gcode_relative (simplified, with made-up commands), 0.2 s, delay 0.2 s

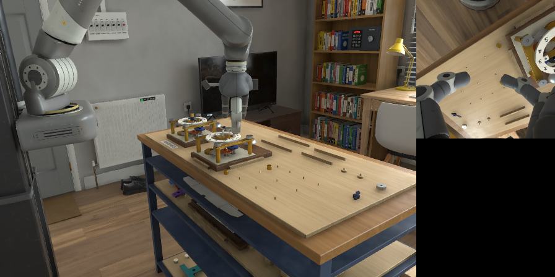R 556 -176 186, -3 3 -100, 44 90 1, 52, tips 0 -39 162, 30 124 157, 0 37 163, -30 125 157. Base. Camera 99 -1043 461, 37 88 -30, 91 -40 -5

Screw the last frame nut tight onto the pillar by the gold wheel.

G91 G1 X0.9 Y1.1 Z-0.2
M100 (base) 6.5 0.0 -0.6
